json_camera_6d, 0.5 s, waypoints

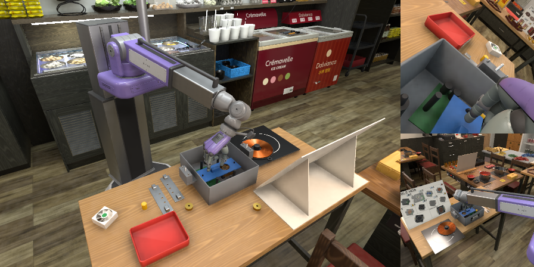R 58 125 928, 0 84 54, -86 28 -43, 25, tips 15 17 122, 15 78 123, 6 36 87, -9 32 78, -19 32 70. Base. Camera 668, 0 -84 -54
{"arm": {"position": [0.058, 0.125, 0.928], "rotation": [0.512, 0.463, -0.723, -0.859, 0.275, -0.432], "gripper": 0.025, "thumb": [0.015, 0.017, 0.122], "index": [0.015, 0.078, 0.123], "middle": [0.006, 0.036, 0.087], "ring": [-0.009, 0.032, 0.078], "little": [-0.019, 0.032, 0.070]}, "base": [0.000, 0.000, 0.000]}

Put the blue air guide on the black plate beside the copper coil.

{"arm": {"position": [0.059, 0.133, 0.933], "rotation": [0.513, 0.462, -0.724, -0.859, 0.276, -0.432], "gripper": 0.019, "thumb": [0.015, 0.022, 0.122], "index": [0.015, 0.073, 0.123], "middle": [0.006, 0.036, 0.087], "ring": [-0.008, 0.031, 0.078], "little": [-0.018, 0.032, 0.071]}, "base": [0.000, 0.000, 0.000]}
